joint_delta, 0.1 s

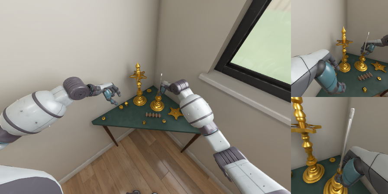R joints 40 22 -31 97 29 -64 42, 751 -48 180, 3 41 -91, 100 -1 3, 5, tips 22 40 153, 25 75 155, 9 56 79. L joints 23 63 -21 127 54 -57 53, 560 239 293, 0 -45 -89, -100 1 0, 31, tips 21 -23 153, 22 -93 155, 9 -54 93. Torso joints 547. Base. Head 6 48. Camera 135 8 805, 67 7 -74, 10 -100 0

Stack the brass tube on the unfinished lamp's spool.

R499500500499499501500501t500499500i500501500m500500500 Lt500501500i500500500m500500500 E500500
